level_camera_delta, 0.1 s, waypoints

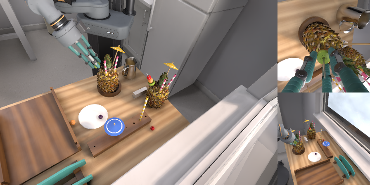R -135 464 533, 57 82 -2, 34 -22 91, 30. Base. Camera 638, 12 77 63, 99 -15 0

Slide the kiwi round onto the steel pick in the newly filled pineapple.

R500500500500500500499 B500500500
